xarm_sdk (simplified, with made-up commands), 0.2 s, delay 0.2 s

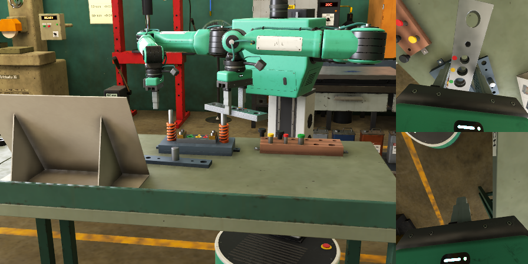R 355 -399 91, 0 1 -100, 92 39 0, 0. L 559 79 170, 1 0 -100, 96 -27 0, 48. Base. Camera 1749 728 474, -80 -53 -27, -55 84 -2
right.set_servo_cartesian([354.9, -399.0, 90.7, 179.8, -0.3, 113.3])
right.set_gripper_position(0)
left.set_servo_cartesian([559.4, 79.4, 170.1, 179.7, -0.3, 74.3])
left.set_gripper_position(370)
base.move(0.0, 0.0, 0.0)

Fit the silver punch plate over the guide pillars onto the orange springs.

right.set_servo_cartesian([354.6, -399.1, 90.6, 179.8, -0.2, 113.3])
left.set_servo_cartesian([565.5, -20.0, 180.6, 179.5, 0.1, 100.5])
left.set_gripper_position(292)
